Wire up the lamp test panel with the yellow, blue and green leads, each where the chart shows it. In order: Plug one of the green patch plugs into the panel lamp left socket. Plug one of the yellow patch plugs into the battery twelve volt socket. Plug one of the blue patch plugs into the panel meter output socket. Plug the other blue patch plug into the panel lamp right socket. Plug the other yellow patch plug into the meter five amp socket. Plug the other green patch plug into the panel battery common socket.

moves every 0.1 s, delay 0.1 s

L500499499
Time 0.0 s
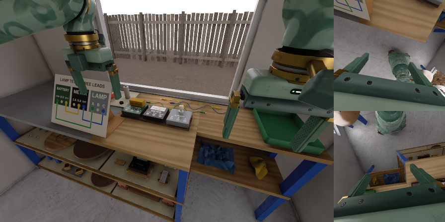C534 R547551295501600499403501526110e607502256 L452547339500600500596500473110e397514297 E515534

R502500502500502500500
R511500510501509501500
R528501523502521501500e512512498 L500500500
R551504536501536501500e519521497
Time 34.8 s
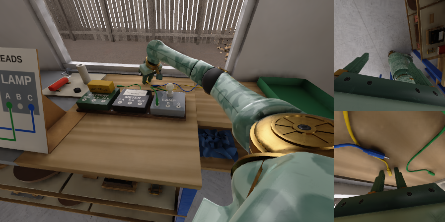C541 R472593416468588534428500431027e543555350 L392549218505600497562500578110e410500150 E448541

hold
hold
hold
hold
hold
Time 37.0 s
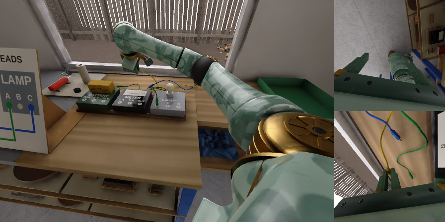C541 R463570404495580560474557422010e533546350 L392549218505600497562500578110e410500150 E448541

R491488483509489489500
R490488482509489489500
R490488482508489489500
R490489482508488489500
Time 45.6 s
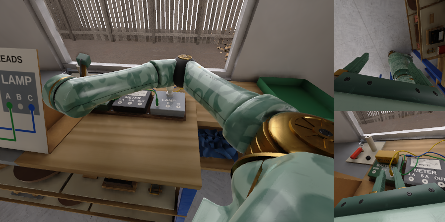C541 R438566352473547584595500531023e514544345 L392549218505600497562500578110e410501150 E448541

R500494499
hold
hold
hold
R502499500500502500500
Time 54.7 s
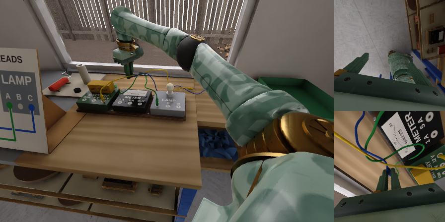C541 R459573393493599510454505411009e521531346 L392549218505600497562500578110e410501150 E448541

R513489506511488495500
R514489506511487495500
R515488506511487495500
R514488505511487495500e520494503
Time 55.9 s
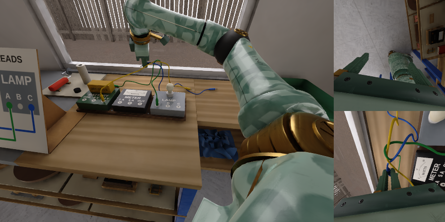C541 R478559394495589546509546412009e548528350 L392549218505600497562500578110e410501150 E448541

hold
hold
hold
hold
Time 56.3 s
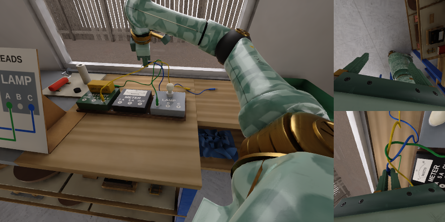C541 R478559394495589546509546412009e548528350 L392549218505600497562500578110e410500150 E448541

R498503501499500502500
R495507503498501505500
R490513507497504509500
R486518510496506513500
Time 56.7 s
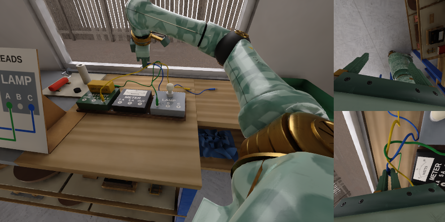C541 R476561395492589544506545411009e548529350 L392549218505600497562500578110e410500150 E448541

R483522512496506516500
R481522513495506517500
R479520513496506515500
R475517514497505513500
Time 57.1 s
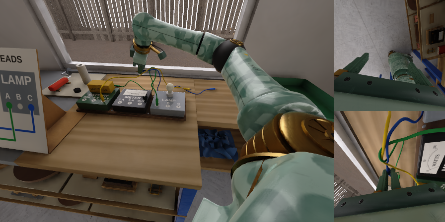C541 R469571400476589539487537408009e548535351 L392549218505600497562500578110e410500150 E448541

R472514514498504510500
R469510514499504508500
R466508515499503507500
R466507515499502507500
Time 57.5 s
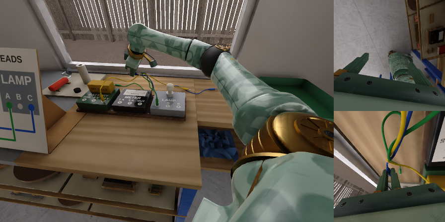C541 R454577407465586538476531408009e535539350 L392549218505600497562500578110e410500150 E448541

R467506515500503506500
R470506514500503505500
R477504509500502504500
R486502505500501503500
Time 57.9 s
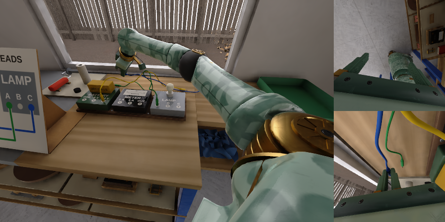C541 R442580413461584538471528408009e522541348 L392549218505600497562500578110e410500150 E448541

hold
R499499500
hold
hold
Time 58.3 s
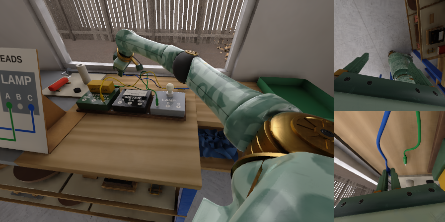C541 R440580414460583538470527409009e517541346 L392549218505600497562500578110e410500150 E448541

hold
hold
hold
R500496500
R501491499501500500500
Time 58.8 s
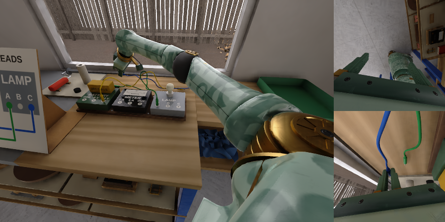C541 R440580414460583538470527409009e517541346 L392549218505600497562500578110e410500150 E448541

R502484498502499498500
R504478497503497496500
R504476495504494494500e502485500
R506477493506492492500
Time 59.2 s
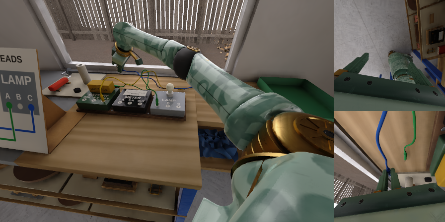C541 R441573413462583540474532409009e518538346 L392549218505600497562500578110e410500150 E448541

R507481491507491490500
R507484490508490488500
R508486488508490488500
R508488486508490488500
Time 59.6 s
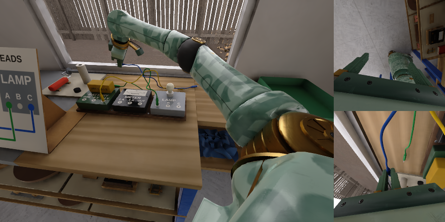C541 R444564408470584545496546411009e522532347 L392549218505600497562500578110e410500150 E448541

R508489485508490488500
R508490484508490488500
R508490482508489489500
R508490481507490489500
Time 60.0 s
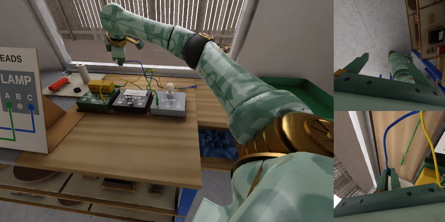C541 R447560402476583551516555418009e525530348 L392549218505600497562500578110e410500150 E448541

R508492480507490489500
R508493479507490488500
R509494477507490488500
R509494476507490488500e509493500
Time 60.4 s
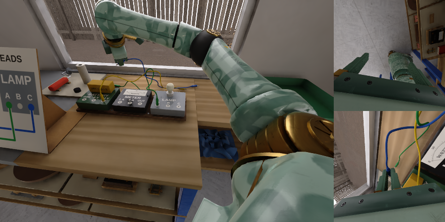C541 R451557393482580557538559429009e530528348 L392549218505600497562500578110e410500150 E448541

R510495475507489488500e508492500
R510496473507489488500e508494500
R510497473507490488500e506492499
R510498473507490488500e504493499
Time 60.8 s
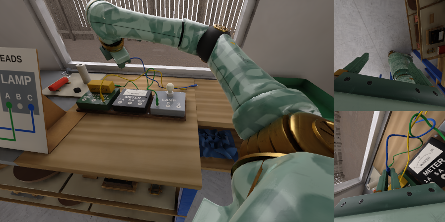C541 R455555382486576563559558444009e534526349 L392549218505600497562500578110e410500150 E448541

R509499473507490488500e503494499
R509501473507490488500
R509502473506490488500
R510503473506490488500
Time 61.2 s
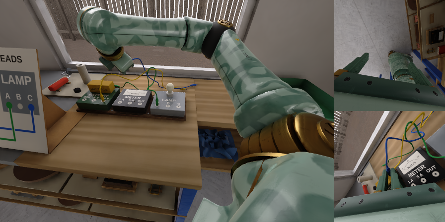C541 R459555371488571570576551461009e536523348 L392549218505600497562500578110e410500150 E448541

R510504474506491488500
R510506475506491487500
R509507475507490487500
R509509476507491487500
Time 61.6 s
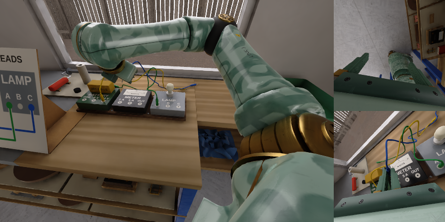C541 R463557360490566575589539478009e536520347 L392549218505600497562500578110e410500150 E448541

R509511478507491487500
R509512480507491487500
R509513484507491487500
R508515487507491487500
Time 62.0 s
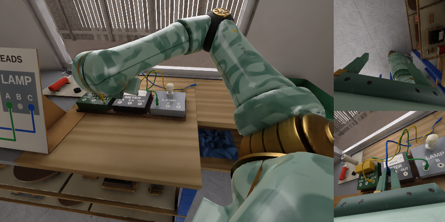C541 R467562351491559581597523495009e532518346 L392549218505600497562500578110e410500150 E448541

R508517491506492488500
R508518496506493489500
R509517503505494491500
R510514509504495494500
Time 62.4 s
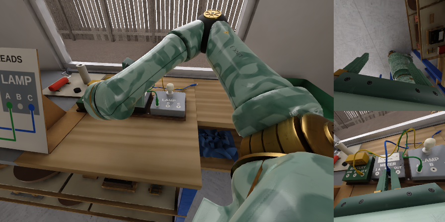C541 R471571348490552585600503509009e529520346 L392549218505600497562500578110e410500150 E448541

R511509513502497497500
R509504514
R506501511
R504500506
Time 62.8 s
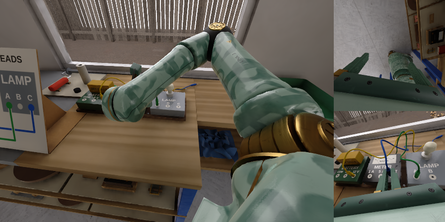C541 R474574353490551585599501512009e535525348 L392549218505600497562500578110e410500150 E448541

R502499502501500500500
hold
hold
R501501500
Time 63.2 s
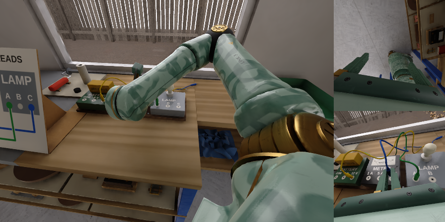C541 R475574354489550586599500512009e537526349 L392549218505600497562500578110e410500150 E448541

R501503500501500500500
R501506500
R500507499501500500500
R500507499
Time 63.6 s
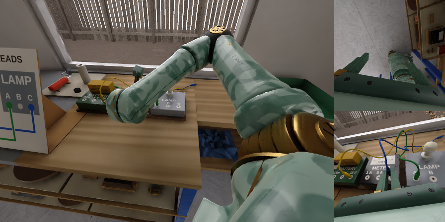C541 R475576354490549586599500512009e536527349 L392549218505600497562500578110e410500150 E448541

R500506500
R501506500
R501505501
hold
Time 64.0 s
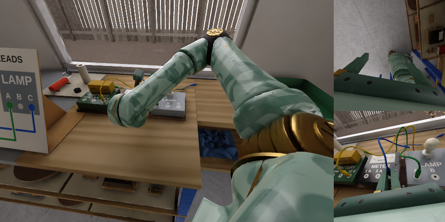C541 R475578354489549587599501512009e535528349 L392549218505600497562500578110e410501150 E448541

hold
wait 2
R501503501
R501506501501501500500
R501508501
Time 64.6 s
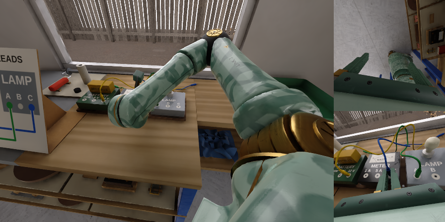C541 R475578354489549587599501512009e535529349 L392549218505600497562500578110e410501150 E448541

R501511501500500499500
R501513501
R501512501499500500500
R501512501
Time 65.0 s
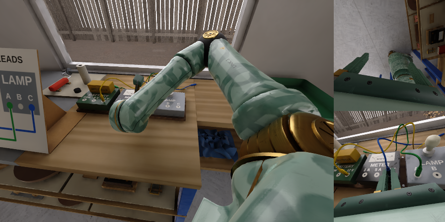C541 R475580355489546588599500512009e533529350 L392549218505600497562500578110e410501151 E448541

R501511501
R501508501
R501505501
R501501501
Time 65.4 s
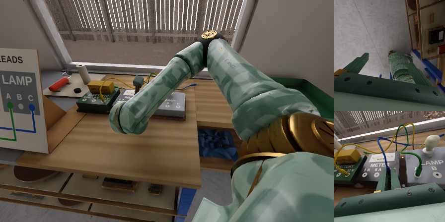C540 R475580355489545589599500512009e532529350 L392549218505600497562500578110e409501151 E448541

R501499501
R501498500
hold
hold
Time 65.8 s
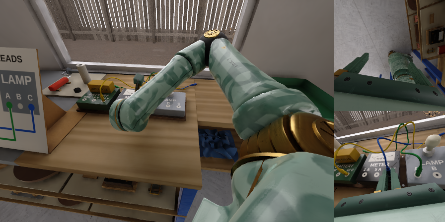C541 R475580354489547587599500512009e534529349 L392549218505600497562500578110e410500150 E448541

R501498500501501500514
hold
hold
hold
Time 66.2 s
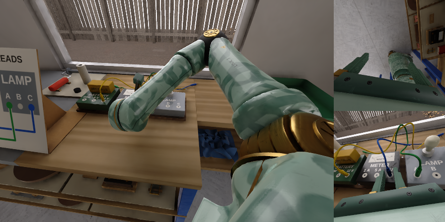C541 R475580354490547588599500511023e533528349 L392549218505600497562500578110e410500150 E448541

hold
R500498497
R501495494
R502490490
R502484486
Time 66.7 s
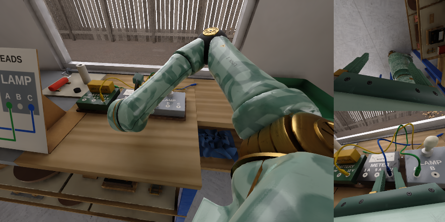C541 R475579353490547588599500511023e533527349 L392549218505600497562500578110e410500150 E448541

R501476487
R501470491
R501475495
R501484497499500500500e504485495
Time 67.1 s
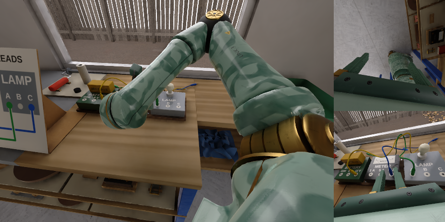C541 R476567348490547588599500511023e532515345 L392549218505600497562500578110e410500150 E448541

R501492499e504489497
Re501495498
R500499500
hold
